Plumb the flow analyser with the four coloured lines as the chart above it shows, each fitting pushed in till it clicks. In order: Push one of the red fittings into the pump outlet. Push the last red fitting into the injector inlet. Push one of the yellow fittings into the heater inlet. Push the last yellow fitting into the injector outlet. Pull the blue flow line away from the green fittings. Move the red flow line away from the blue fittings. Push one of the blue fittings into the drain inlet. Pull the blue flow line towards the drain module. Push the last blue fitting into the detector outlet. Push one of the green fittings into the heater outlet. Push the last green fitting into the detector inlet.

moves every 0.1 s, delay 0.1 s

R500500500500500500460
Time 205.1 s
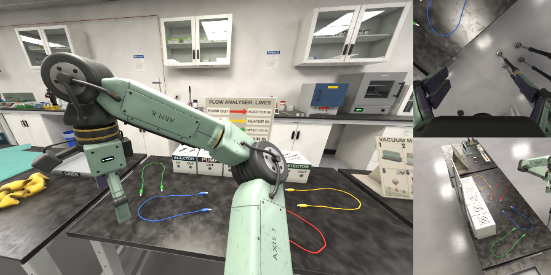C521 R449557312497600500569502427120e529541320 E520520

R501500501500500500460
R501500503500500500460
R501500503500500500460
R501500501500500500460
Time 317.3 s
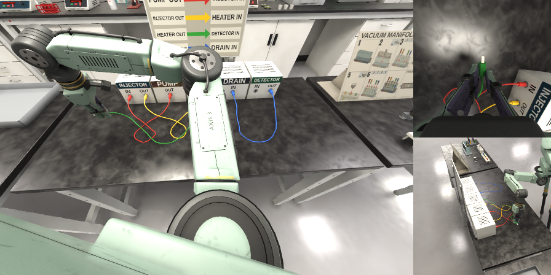C553 R403589354488597523480475595012e496544336 E514553

R562490519506518506500
R563490519506518507500
R563491519505518507500e562499484
R562493518504518507500e559501480
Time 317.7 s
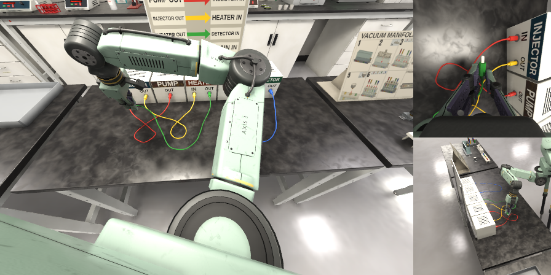C553 R429585362486592536508465593012e523545334 E514553

R564494517503518507500e558504477
R565495517502518507500e556509475
R563497515500517507500e550512474
R565498514499518506500e548512471
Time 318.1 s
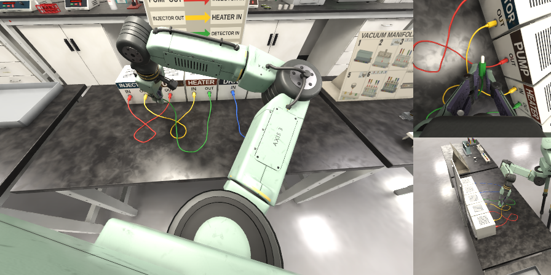C553 R459582370486589543538464585012e553548322 E514553

R566498514499518506500e544512469
R564500513498517505500e538512469
R563502512496517505500e533512470
R565503511495518504500e529510470
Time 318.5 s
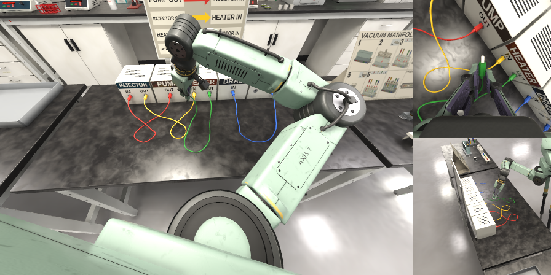C553 R482582374489589544558470575012e566552312 E514553

R566503510494518504500e526503468
R566505509494518503500e521500470
R566506508493518502500e517502475
R565507508492518501500e513503480
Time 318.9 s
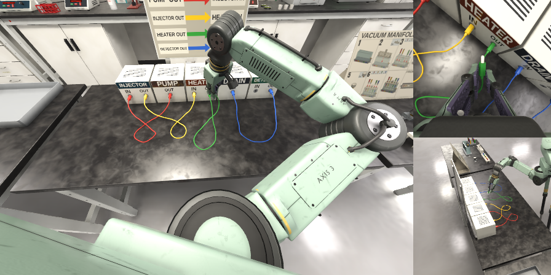C553 R514584379495593537580481557012e579555296 E514553

R564507507492518500500e509500484
R565507507493519500500e507499486
R565507508493519500500e505499490
R564508509493518499500e502499496
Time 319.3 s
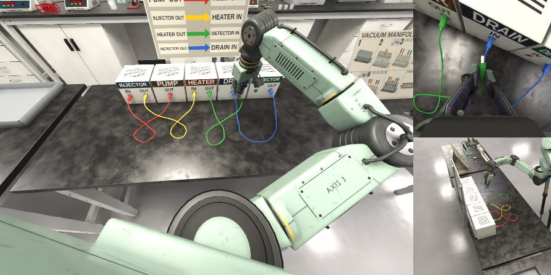C553 R538587381501596528591487539012e582555291 E514553

R559510511492517499500e499499501
R545515515490516501500
R530519521488513503500
R515521522489510504500
